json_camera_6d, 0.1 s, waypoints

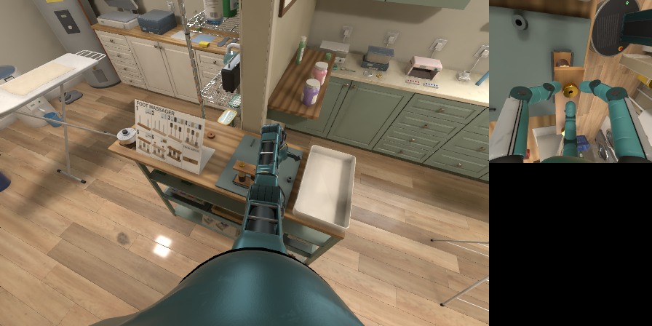R 108 38 879, -16 71 68, -73 38 -57, 36, tips 0 -26 152, 22 13 153, -22 13 153. Base. Camera 888, 0 -61 -79
{"arm": {"position": [0.108, 0.038, 0.879], "rotation": [0.662, 0.591, -0.461, -0.732, 0.377, -0.568], "gripper": 0.036, "thumb": [0.000, -0.026, 0.152], "index": [0.022, 0.013, 0.153], "middle": [-0.022, 0.013, 0.153]}, "base": [0.000, 0.000, 0.000]}

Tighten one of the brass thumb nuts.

{"arm": {"position": [0.108, 0.038, 0.879], "rotation": [0.659, 0.594, -0.461, -0.735, 0.376, -0.565], "gripper": 0.036, "thumb": [0.000, -0.026, 0.152], "index": [0.023, 0.013, 0.152], "middle": [-0.023, 0.013, 0.153]}, "base": [-0.001, 0.000, 0.000]}
